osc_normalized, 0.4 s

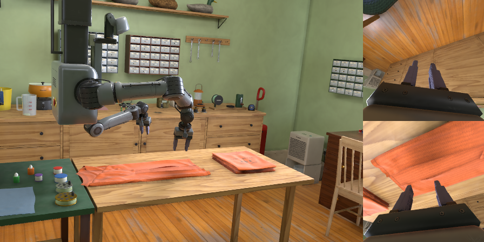R 564 -40 147, 3 31 -95, -98 19 4, 56. L 564 544 97, 27 35 -90, -79 61 0, 31. Base. Camera -272 -1769 692, 42 88 -20, 90 -42 7

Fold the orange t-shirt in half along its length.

[0.414, -0.117, 0.042, 0.117, -0.039, 0.175, -0.09, 0.000, 0.000, 0.000, 0.000, 0.000, 0.000, 0.35, 0.000, 0.000, 0.000]
